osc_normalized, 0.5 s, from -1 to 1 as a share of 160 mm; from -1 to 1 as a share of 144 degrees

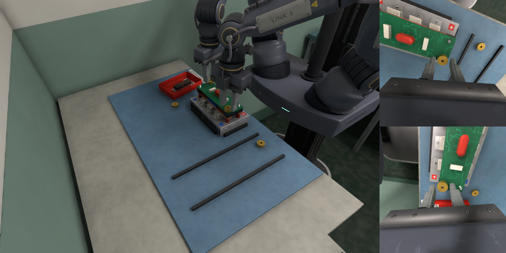R 388 -138 120, 0 0 -100, 98 21 0, 31. L 436 30 121, 0 0 -100, -21 98 0, 31. Base. Camera 804 458 551, -34 -65 -68, -85 52 -6

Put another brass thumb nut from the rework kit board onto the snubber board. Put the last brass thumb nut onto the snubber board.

[0.315, -0.127, 0.030, 0.001, 0.001, 0.328, 0.44, -0.107, 0.285, 0.025, 0.000, 0.000, 0.329, 0.45, 0.000, 0.000, 0.000]
